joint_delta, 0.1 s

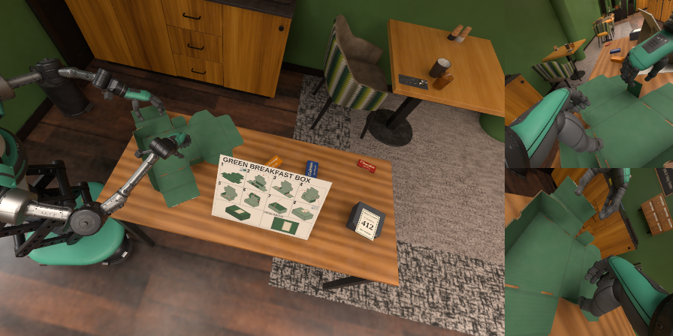R joints 73 38 -37 74 75 -77 -53, 675 -228 123, 27 -9 -96, 38 93 1, 35, tips 15 22 124, 21 72 125, 4 72 125, -12 73 122, -28 74 109. L joints 86 27 -63 94 51 -67 56, 627 -28 169, 8 -34 -94, -97 19 -15, 70, tips 15 -4 125, 21 -89 126, 4 -90 125, -13 -90 122, -28 -92 108. Torso joints 168. Base. Camera 566 -849 1065, 31 38 -87, 86 -51 9

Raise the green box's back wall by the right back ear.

R532484490429527460338499t500500501i500500500m500500500r500500500l500500500 L495439483456502503485501t500500500i500500500m500500500r500500500l500499500
